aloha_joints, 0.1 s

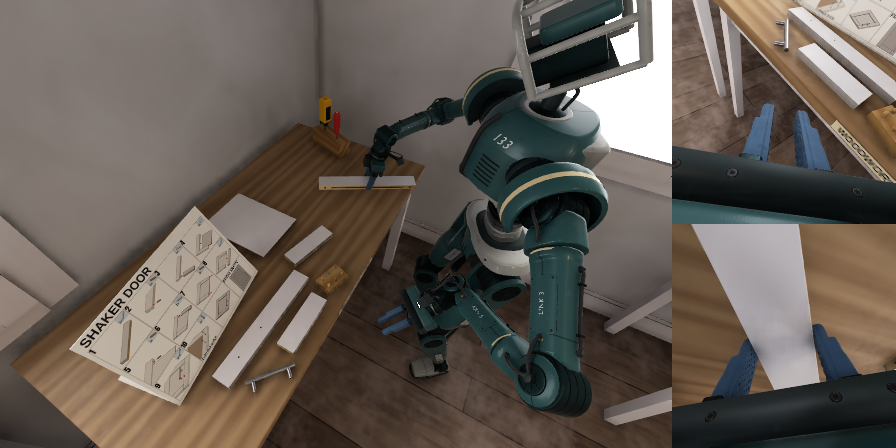R joints 14 54 -36 119 44 -83 37, 384 -270 884, 21 3 -98, -12 99 0, 57. L joints 25 71 -91 132 -34 -83 -63, 332 326 904, 82 30 -50, 35 -94 0, 22. Torso joints 491. Base. Camera 452 690 1719, 4 -66 -75, -100 -8 2
[0.428, 1.243, -1.591, 2.307, -0.586, -1.457, -1.095, 0.20, 0.246, 0.939, -0.621, 2.080, 0.764, -1.454, 0.650, 0.52, 0.491, 0.000, 0.000, 0.000]

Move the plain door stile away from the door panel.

[0.428, 1.244, -1.591, 2.306, -0.586, -1.455, -1.095, 0.20, 0.248, 0.938, -0.621, 2.081, 0.763, -1.458, 0.651, 0.43, 0.491, 0.000, -0.007, -0.121]
